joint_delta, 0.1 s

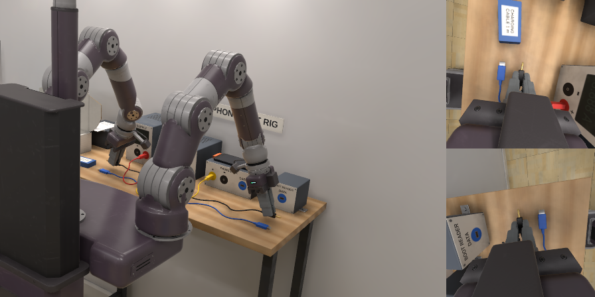R joints 1 21 24 102 -37 31 117, 461 -265 34, 12 -31 -94, -99 -7 -10, 11. L joints 7 22 21 107 -49 30 126, 444 321 37, 11 39 -91, 99 -2 11, 11. Torso joints 644. Base. Camera -783 -816 657, 82 48 -31, 53 -84 9

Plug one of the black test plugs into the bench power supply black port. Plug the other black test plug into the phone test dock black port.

R482475476516525516412489 L513481474520521487389489 B500500500
